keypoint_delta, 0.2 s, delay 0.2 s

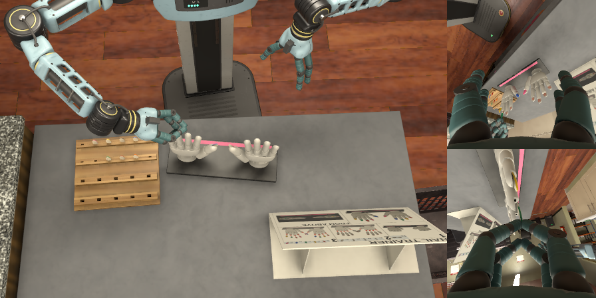R -125 1215 525, 77 62 14, -2 -21 98, 0, tips 19 -5 129, 19 6 130, -19 4 131, -19 -5 130. L 168 1170 687, -19 97 -18, 71 0 -71, 112, tips 18 66 131, 19 -66 131, -19 -66 131, -19 66 131. Base. Camera 1445, 0 93 36, 100 0 0

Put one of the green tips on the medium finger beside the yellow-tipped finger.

R500508498501499500500499500t500524484i500462469m500462467r500537468 L500500500t500499500i500500500m500500500r500500500 B500500500
